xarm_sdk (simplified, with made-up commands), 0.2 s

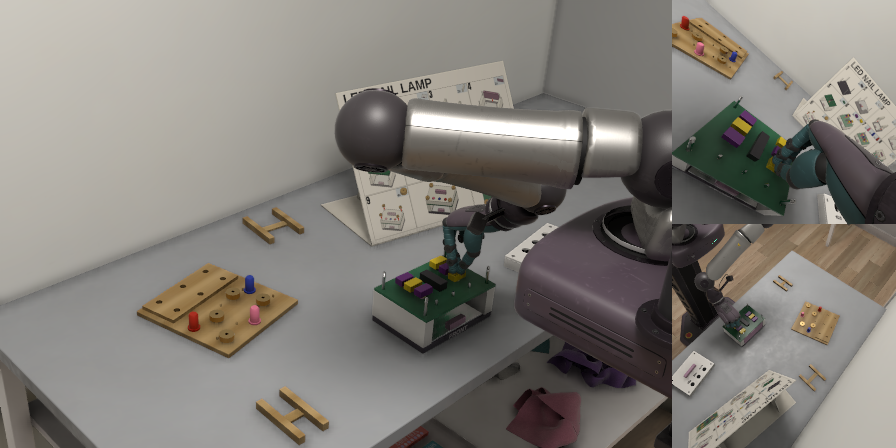R 411 -87 97, 8 -5 -100, 100 -4 8, 0, tips 15 41 124, 24 50 126, 6 50 125, -10 41 61, -21 40 55. Base. Camera -356 961 891, 62 -61 -49, -69 -73 3
arm.set_servo_cartesian([410.8, -87.5, 96.8, 175.4, 2.5, 87.7])
arm.set_gripper_position(0)
arm.move_thumb(15.2, 41.3, 124.1)
arm.move_index(23.5, 50.1, 125.7)
arm.move_middle(6.3, 50.0, 124.8)
arm.move_ring(-9.8, 41.2, 60.7)
arm.move_little(-21.1, 40.0, 54.9)
base.move(0.0, 0.0, 0.0)

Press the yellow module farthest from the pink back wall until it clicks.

arm.set_servo_cartesian([409.7, -87.6, 83.9, 175.7, 2.4, 87.8])
arm.move_thumb(16.2, 53.3, 120.2)
arm.move_index(21.6, 41.6, 122.7)
arm.move_middle(5.8, 45.6, 122.9)
arm.move_ring(-9.8, 42.2, 58.1)
arm.move_little(-21.1, 40.5, 53.4)
base.move(0.0, -0.1, 0.0)
